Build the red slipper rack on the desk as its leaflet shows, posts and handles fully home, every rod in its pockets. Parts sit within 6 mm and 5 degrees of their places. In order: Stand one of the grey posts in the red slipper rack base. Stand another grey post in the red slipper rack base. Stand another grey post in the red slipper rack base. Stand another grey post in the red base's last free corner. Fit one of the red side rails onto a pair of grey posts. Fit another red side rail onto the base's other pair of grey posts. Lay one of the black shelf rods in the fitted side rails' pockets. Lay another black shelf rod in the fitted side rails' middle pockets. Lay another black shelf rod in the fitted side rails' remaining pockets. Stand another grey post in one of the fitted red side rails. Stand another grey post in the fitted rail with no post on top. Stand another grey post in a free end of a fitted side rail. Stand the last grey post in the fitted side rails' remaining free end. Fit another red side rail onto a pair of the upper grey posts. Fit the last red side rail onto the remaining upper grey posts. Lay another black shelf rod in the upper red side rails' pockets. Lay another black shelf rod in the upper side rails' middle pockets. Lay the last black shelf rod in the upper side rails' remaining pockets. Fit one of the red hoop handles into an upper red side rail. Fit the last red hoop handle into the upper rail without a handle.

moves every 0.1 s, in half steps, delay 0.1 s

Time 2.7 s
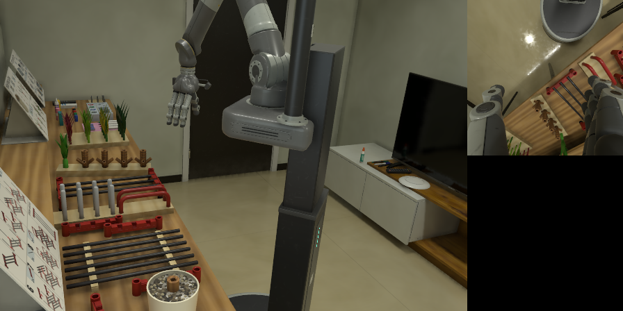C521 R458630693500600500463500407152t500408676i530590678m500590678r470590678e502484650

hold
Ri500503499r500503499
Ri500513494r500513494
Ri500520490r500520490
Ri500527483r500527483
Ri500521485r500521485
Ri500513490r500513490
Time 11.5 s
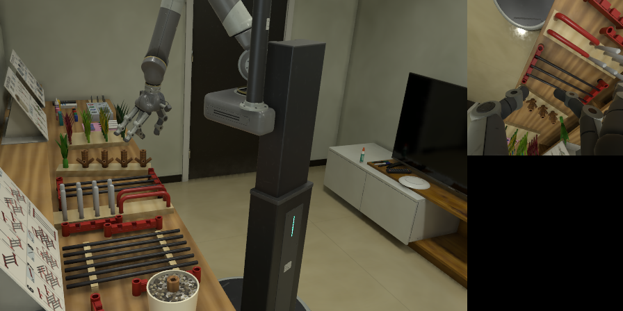C521 R422641661488599510434500425046t500458676i530625657m500527678r470625657e468482642

R437510411504498505500t500513500
R438512413504498505500t500505498i500498502m500491497r500498502
R438516413t500503500i500500499m500499500r500500499
R441530416501500504500t500504499i500499500m500496499r500499500
R448548424504500505500t500510497i500495504m500489496r500495504
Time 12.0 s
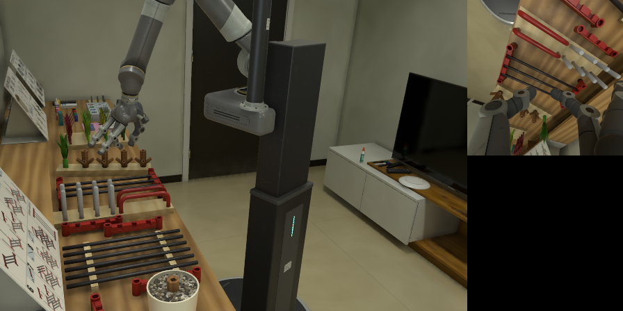C521 R405645637485598513434501424026t500471675i530624658m500520677r470624658e461490620

R462570443t500501500i500501499m500502500r500501499
R475584462501498504500t500499501m500507502
R487576485
R497556497t500499501
R503528501499500503500i500501500r500501500
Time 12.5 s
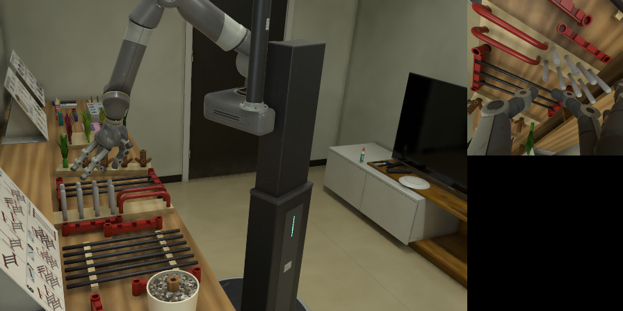C521 R395663623483597516435501424025t500474675i530624657m500523678r470624657e450507605

R501508502
hold
hold
R502518499
R502536499
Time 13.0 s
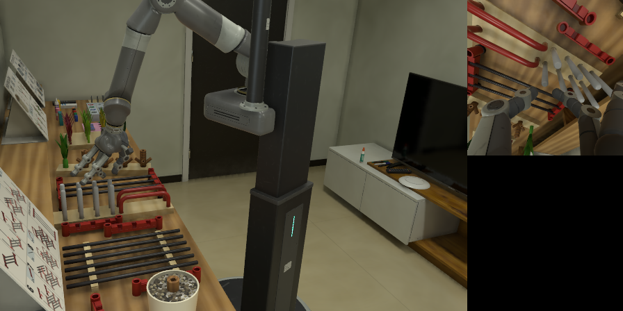C521 R395667623482597515435500424027t500474676i530625657m500524678r470625657e448510605

R500542500
R500538500
R503524501
hold
hold
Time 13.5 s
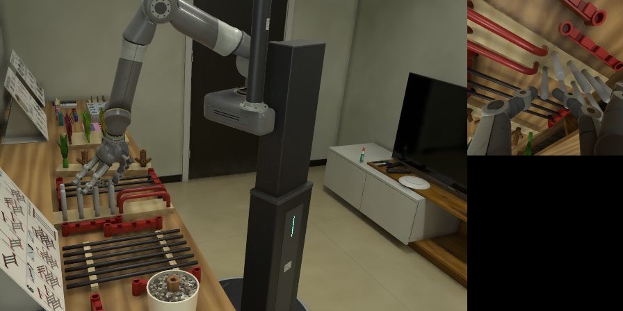C521 R395676623482597515435500424027t500474676i530625657m500524678r470625657e443517603

hold
Rt500505500m500495500
hold
Rt500505500m500495500
Rt500505500m500495500
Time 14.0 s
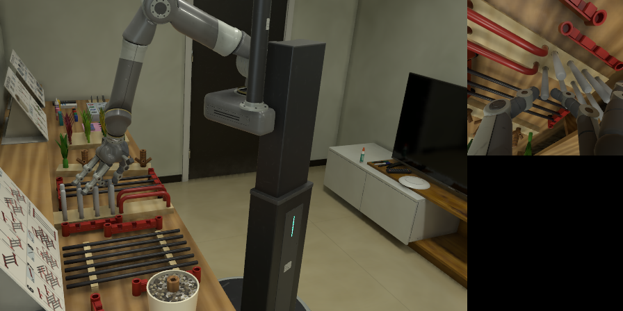C521 R396676623482597515435500424019t500477676i530625657m500520678r470625657e443517603

Rt500505500m500495500
Rt500505500m500495500
Rt500502499m500497499
Rt500505498i500497502m500491496r500497502
Rt500509496i500493506m500485493r500493506
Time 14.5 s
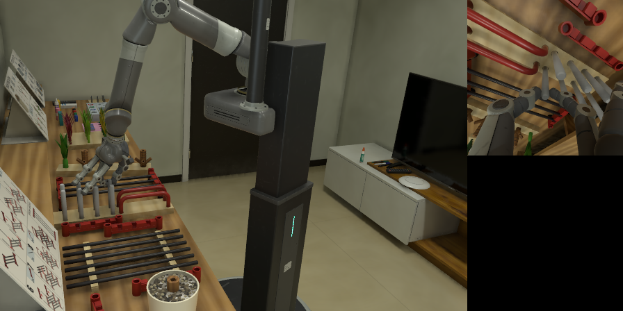C521 R396676623482597515435500424013t500481676i530625657m500517678r470625657e443517604

Rt500510496i500493506m500484493r500493506
R498486501t500510496i500492506r500492506
R498460501t500510496i500492506r500492506
R486442509i500492506r500492506
R466442524i500492505r500492505
